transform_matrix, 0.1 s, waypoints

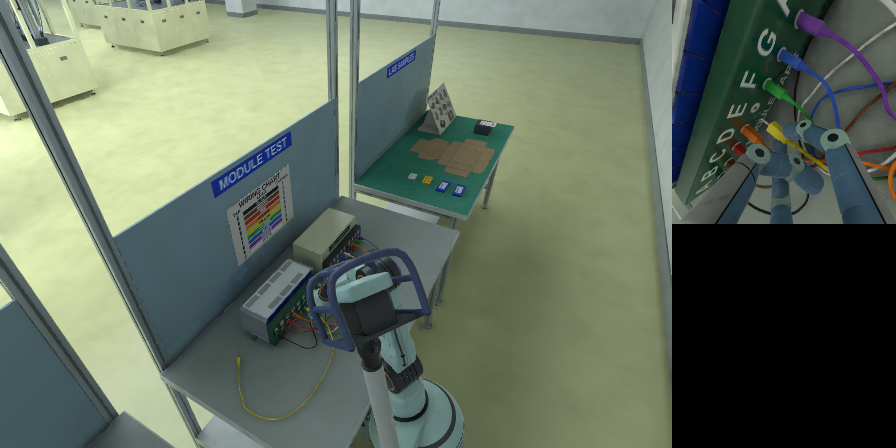R 396 -139 74, 46 -1 -89, -89 2 -46, 18, tips 0 29 101, 11 0 143, -11 0 143. Base. Camera -235 744 1350, 40 -69 -61, -87 -49 -1
matrix: -0.021 -0.886 0.463 0.396 -1.000 0.018 -0.011 -0.139 0.001 -0.463 -0.886 0.074; gripper: 0.018; thumb: 0.000 0.029 0.101; index: 0.011 0.000 0.143; middle: -0.011 0.000 0.143
base: 0.000 0.000 0.000

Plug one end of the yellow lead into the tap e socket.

matrix: -0.021 -0.884 0.468 0.407 -1.000 0.016 -0.013 -0.138 0.004 -0.468 -0.884 0.061; gripper: 0.004; index: -0.006 -0.002 0.134; middle: 0.007 -0.002 0.134
